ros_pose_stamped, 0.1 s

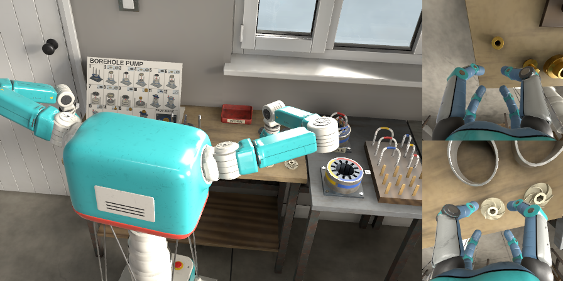R 420 -372 53, 1 1 -100, -80 -60 -1, 67, tips 0 -40 123, 41 0 123, 0 40 123, -40 0 123. L 287 418 60, -1 0 -100, 79 -62 0, 42, tips 0 28 123, 27 0 123, 0 -28 123, -27 0 123. Camera -933 -469 1247, 74 18 -65, 25 -97 2
right_pose: {position: {x: 0.4197, y: -0.3718, z: 0.0529}, orientation: {x: -0.894, y: 0.448, z: -0.004, w: 0.006}}
right_gripper: {position: 0.0670}
right_thumb: {thumb_x: 0.0000, thumb_y: -0.0402, thumb_z: 0.1231}
right_index: {index_x: 0.0406, index_y: 0.0000, index_z: 0.1230}
right_middle: {middle_x: 0.0000, middle_y: 0.0402, middle_z: 0.1229}
right_ring: {ring_x: -0.0401, ring_y: 0.0000, ring_z: 0.1231}
left_pose: {position: {x: 0.2869, y: 0.4179, z: 0.0599}, orientation: {x: -0.899, y: -0.437, z: 0.004, w: 0.000}}
left_gripper: {position: 0.0421}
left_thumb: {thumb_x: 0.0000, thumb_y: 0.0280, thumb_z: 0.1230}
left_index: {index_x: 0.0273, index_y: 0.0000, index_z: 0.1233}
left_middle: {middle_x: 0.0000, middle_y: -0.0275, middle_z: 0.1233}
left_ring: {ring_x: -0.0273, ring_y: 0.0000, ring_z: 0.1233}

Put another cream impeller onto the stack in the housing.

right_pose: {position: {x: 0.4203, y: -0.3728, z: 0.0296}, orientation: {x: -0.894, y: 0.448, z: -0.003, w: 0.006}}
right_gripper: {position: 0.0674}
right_thumb: {thumb_x: 0.0000, thumb_y: -0.0403, thumb_z: 0.1231}
right_index: {index_x: 0.0402, index_y: 0.0000, index_z: 0.1231}
right_middle: {middle_x: 0.0000, middle_y: 0.0404, middle_z: 0.1230}
right_ring: {ring_x: -0.0402, ring_y: 0.0000, ring_z: 0.1230}
left_pose: {position: {x: 0.2872, y: 0.4179, z: 0.0598}, orientation: {x: -0.899, y: -0.437, z: 0.004, w: 0.001}}
left_gripper: {position: 0.0424}
left_thumb: {thumb_x: 0.0000, thumb_y: 0.0277, thumb_z: 0.1223}
left_index: {index_x: 0.0277, index_y: 0.0000, index_z: 0.1234}
left_middle: {middle_x: 0.0000, middle_y: -0.0279, middle_z: 0.1234}
left_ring: {ring_x: -0.0277, ring_y: 0.0000, ring_z: 0.1234}
